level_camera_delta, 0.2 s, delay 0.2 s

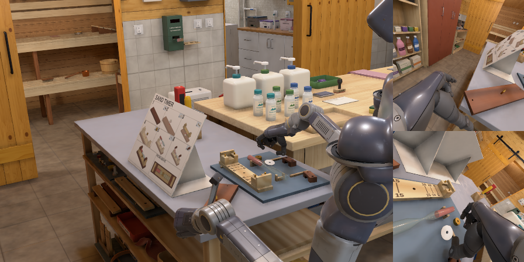R 250 635 1660, -13 96 24, -85 -23 47, 29, tips 16 16 107, 16 77 108, 6 44 74, -10 40 66, -22 39 60. L -30 645 1164, 25 64 73, 95 -1 -32, 72, tips 15 12 123, 15 -106 124, 6 -43 74, -10 -40 66, -21 -39 60. Base. Camera 1494, -1 31 95, 100 5 0

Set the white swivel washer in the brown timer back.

R497520497497496497499t500500500i500500500m500500500r500500499l500500500 L500500500t500500500i500501501m500500500r500500500l500500500
